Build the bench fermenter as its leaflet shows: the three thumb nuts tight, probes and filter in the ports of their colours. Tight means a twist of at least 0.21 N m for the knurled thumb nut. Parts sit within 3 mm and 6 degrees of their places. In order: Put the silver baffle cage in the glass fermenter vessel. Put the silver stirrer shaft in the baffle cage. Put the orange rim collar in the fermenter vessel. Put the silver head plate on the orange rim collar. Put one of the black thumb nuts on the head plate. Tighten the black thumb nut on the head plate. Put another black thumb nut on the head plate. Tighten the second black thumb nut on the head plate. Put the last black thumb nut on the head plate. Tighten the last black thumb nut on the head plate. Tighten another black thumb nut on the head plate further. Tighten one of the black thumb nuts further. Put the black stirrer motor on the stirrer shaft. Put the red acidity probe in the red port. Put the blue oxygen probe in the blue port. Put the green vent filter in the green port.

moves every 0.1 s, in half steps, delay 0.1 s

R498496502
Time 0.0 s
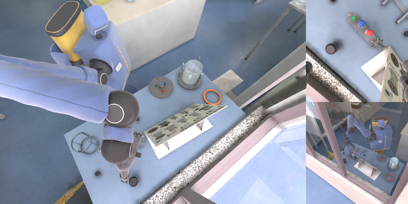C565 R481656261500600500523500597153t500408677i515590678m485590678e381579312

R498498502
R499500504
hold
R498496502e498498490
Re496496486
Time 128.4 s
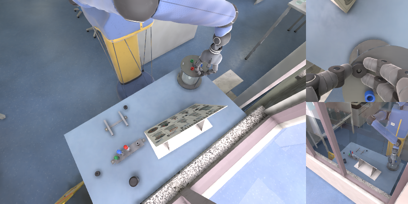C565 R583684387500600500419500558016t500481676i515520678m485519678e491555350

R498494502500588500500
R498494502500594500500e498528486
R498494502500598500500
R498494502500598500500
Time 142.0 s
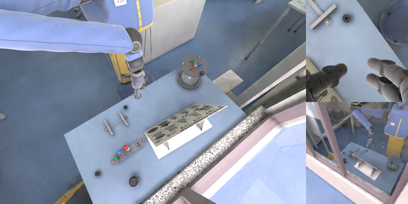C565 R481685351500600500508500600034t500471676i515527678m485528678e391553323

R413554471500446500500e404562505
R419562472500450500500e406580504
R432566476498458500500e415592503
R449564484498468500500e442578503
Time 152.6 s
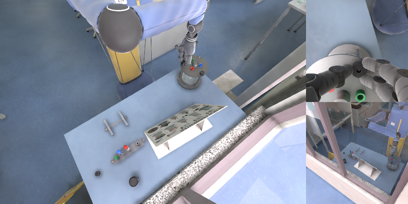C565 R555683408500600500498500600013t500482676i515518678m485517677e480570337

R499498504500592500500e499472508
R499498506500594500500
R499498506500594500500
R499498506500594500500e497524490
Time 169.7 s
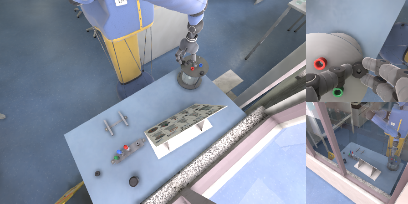C565 R555684408500600500424500565014t500482676i515518677m485518677e483539352

R498496502500600502500
R498496502500600502500e495530481
R499496504500598502500
R499496504498596500500
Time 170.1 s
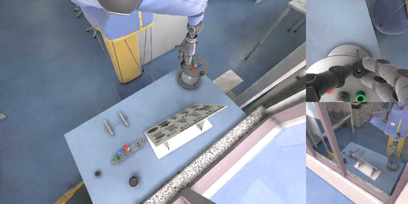C565 R555684408500600500489500599014t500482676i515518678m485518678e482546348

R499496504500596500500e496528484
R499496506500596500500
R499496506500596502500
R501496506500594502500e496528486
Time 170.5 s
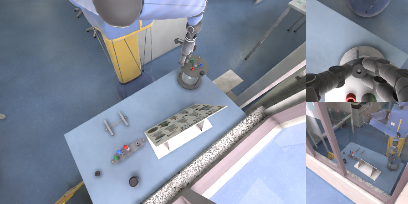C565 R554684408500600500557500582014t500482676i515518678m485518677e481552344

R501496506500596500500
R501496506500596500500e496526488
R503496506500596500500
R503496508500596502500
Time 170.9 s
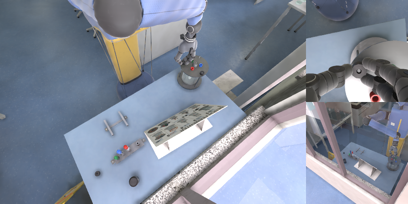C565 R554684408500600500597500525014t500482676i515518678m485518677e480557342

R503496506500586502500e499520492
R503496506500574500500
R503496506500548500500
R503494504500520500500
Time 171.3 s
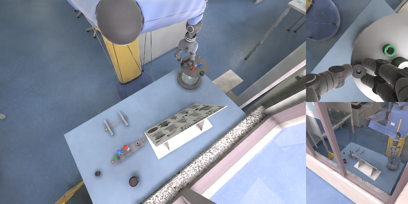C565 R554684409500600500594500466014t500482676i515518677m485517677e481562340

hold
hold
R503496504500496500500t500512495i500492497m500492497
R503496504500494500500t500503499i500498499m500498499
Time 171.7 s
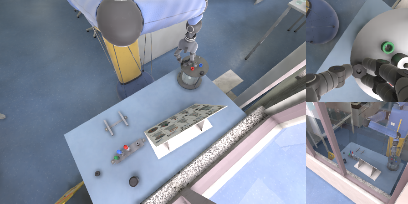C565 R554684409500600500592500462014t500482676i515518677m485517677e480563340

R503494504500492500500t500499500i500501500m500501500
R503496504500488500500t500498500i500502500m500502500
R503496504500468500500t500497500i500503500m500504500
R500496502498442498500t500495500i500505500m500506500e499484504
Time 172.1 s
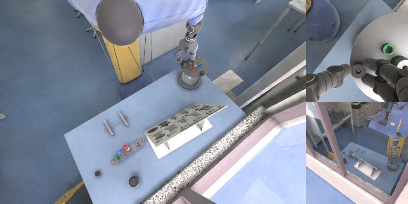C565 R554684409500600501595501469019t500478677i515520678m485519678e480563340

R500498500498422498500t500495499m500506500
R500500500500410500500i500503500e499476508
R500498500500404500500t500498500i500502500
R502496500500402500500
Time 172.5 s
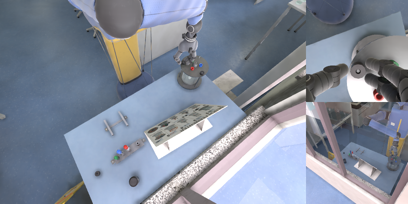C565 R554684408500600500596500528029t500473676i515524678m485525678e481558341

R502498502500404500500e499478508
R502498502500404498500
R502498502500402498500e502474512
R502498502500402500500
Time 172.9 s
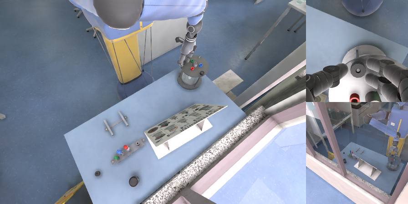C565 R554684408500600500553500585031t500473676i515525678m485526678e481553344

R502498502500404500500
R503500504500404500500e502474514
R503498504500404498500
R503496504500404498500
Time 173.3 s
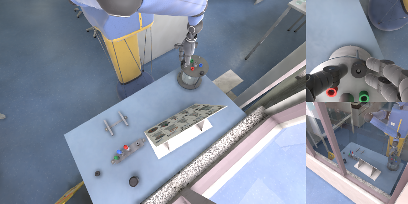C565 R555684408500600500474500597031t500473676i515525678m485526678e482545348

R503498504500404498500e505472517
R503498504500402500500
R501498506500402500500
R501498506500404498500e505474519
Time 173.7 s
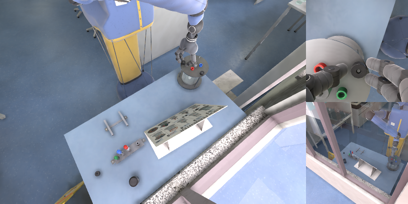C565 R555684408499600500422499562031t500473676i515525678m485526678e483540351

R501498504500402498500
R501496504500400498500
R499498506500400500500e506472523
R499498506500400500500
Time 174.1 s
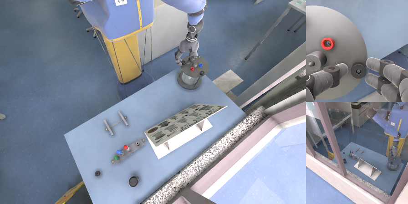C565 R555684409500600500401500484031t500473676i515525678m485526678e485532358

R501498506500398498500
R499498506500398498500e506472525
R499498504500398500500
R499498504500400500500e506472527
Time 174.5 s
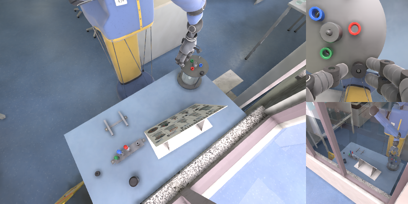C565 R555684409500600500432500426031t500473676i515525678m485526678e486527362

R498498502500400500500
R496498503500400500500e504474528
R496498503502400500500
R498498502502398500500e507474529
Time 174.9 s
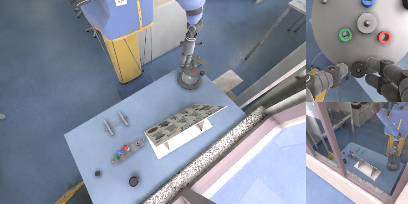C565 R554684410499600500510500401031t500473676i515525678m485526678e488520371

R498498500500398498500
R498498502500410498500
R498498502500424500500e506484523
R500498502500450500500
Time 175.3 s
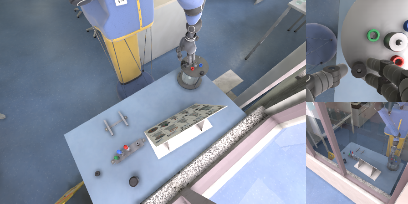C565 R554684409500600500570500429031t500473676i515525678m485526678e489514378

R500498502
hold
hold
Rt500501500i500499500m500499500
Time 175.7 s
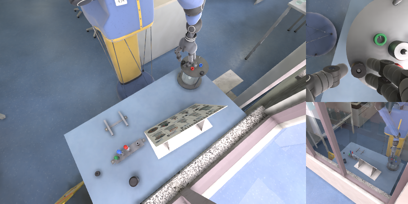C565 R554684409500600500576500435031t500473676i515525678m485526678e489513379

R501498506500502500500t500505500i500496500m500496500
R501498506500504500500
R501498504500508502500t500505500i500496500m500496500
R500498502500516502500t500505500i500496500m500496500
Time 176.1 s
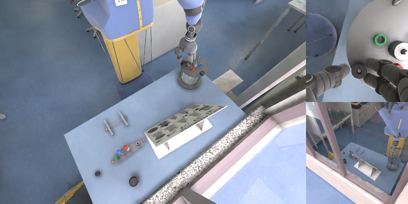C565 R554684409500600500575500434023t500477676i515522678m485523678e489514378

R500498502500530500500t500505500i500501500m500496500
R501498504500560500500t500499500i500499500m500500501e497516478
R503498506498586500500t500506497i500495498m500496498
R505498503498596500500t500513494i500488496m500491496
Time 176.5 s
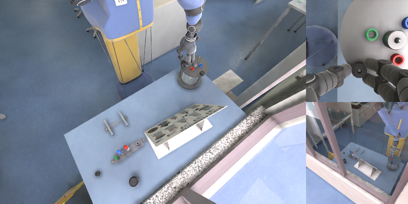C565 R554683409500600501548501412020t500479677i515522678m485521678e489515376

R505498503500598500500t500518492i500485494m500486494
R503498504500600500500i500487496m500488496e493530467
R502498502498600500500
R502496502498600502500
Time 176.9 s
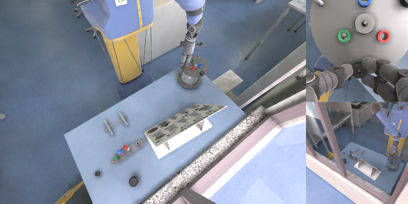C565 R555684410500600500468500405014t500482675i515519677m485518677e487523367

R502496502500600502500e493532467
R502498502500600500500i500488495
R500498500498598500500
R500498500500598502500e494532473
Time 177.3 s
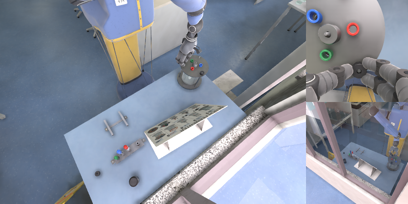C565 R555684409500600500417500444014t500482675i515518677m485518677e486528362

R500496500500600502500
R500496500498600500500
R500496500498600500500e494532475
R498496502500600502500
